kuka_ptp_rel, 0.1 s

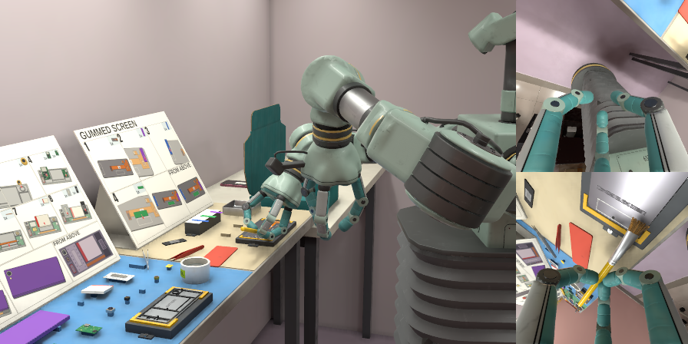R joints 78 45 -73 123 -141 85 75, 526 -104 43, 48 38 -79, -85 44 -31, 4, tips 0 -14 131, 7 6 131, -4 6 131. L joints 111 57 -82 120 -98 112 -16, 380 216 165, 0 -26 -97, 68 -71 19, 30, tips 0 23 147, 20 -12 146, -20 -11 146. Torso joints 251. Camera 416 1206 458, 8 -98 -20, -100 -8 -1

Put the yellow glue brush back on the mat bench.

R: PTP_REL {A1 -0.29, A2 2.24, A3 0.40, A4 0.69, A5 1.36, A6 -0.96, A7 -1.01}
R: GRIP(0.0)
L: PTP_REL {A1 0.01, A2 0.01, A3 -0.01, A4 -0.04, A5 0.00, A6 0.02, A7 -0.06}
L: GRIP(29.8)
